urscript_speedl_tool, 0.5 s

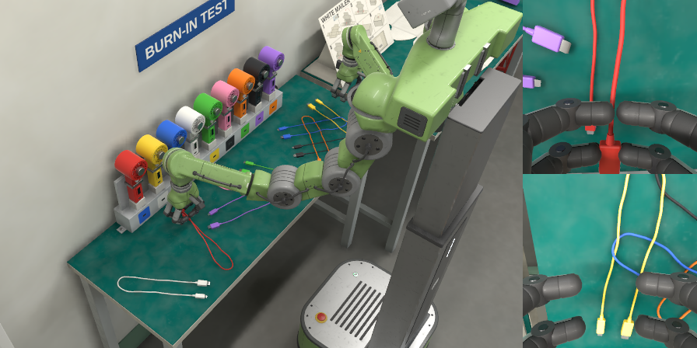R 351 1421 1738, 0 100 0, -62 0 -79, 37, tips 18 -27 130, 18 26 130, -18 26 130, -18 -27 130. L -195 1472 1194, 0 100 6, -70 5 -71, 1, tips 18 12 127, 18 -5 125, -18 -14 129, -18 15 129. Base. Camera 1531, 2 73 68, 100 -3 0

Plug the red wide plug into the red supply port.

speedl(in_tool([0.001, -0.002, 0.000, 0.00, 0.00, 0.00]), a=5) # right
rq_move(179) # right
set_thumb([0.000, 0.000, 0.000]) # right
set_index([0.000, 0.000, 0.000]) # right
set_middle([0.000, 0.000, 0.000]) # right
set_ring([0.000, 0.000, 0.000]) # right
speedl(in_tool([-0.031, -0.182, 0.072, -0.11, -0.29, -0.22]), a=5) # left
rq_move(254) # left
set_thumb([0.000, 0.000, 0.000]) # left
set_index([0.000, 0.000, 0.000]) # left
set_middle([0.000, 0.000, 0.000]) # left
set_ring([0.000, 0.000, 0.000]) # left
set_base([0.000, 0.000, 0.000])
